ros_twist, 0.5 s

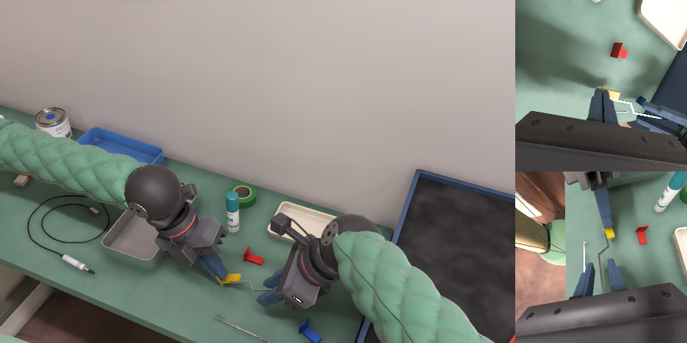R 506 -440 868, -2 58 -82, 100 4 1, 25. L 531 -336 840, 8 -47 -88, 4 -88 47, 1. Camera 11 -606 1619, 69 26 -68, 36 -93 1

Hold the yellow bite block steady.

right_twist: {linear: {x: 0.000, y: -0.019, z: 0.028}, angular: {x: 0.00, y: 0.00, z: 0.00}}
right_gripper: {position: 0.024}
left_twist: {linear: {x: 0.001, y: 0.000, z: 0.001}, angular: {x: 0.02, y: 0.01, z: 0.00}}
left_gripper: {position: 0.000}
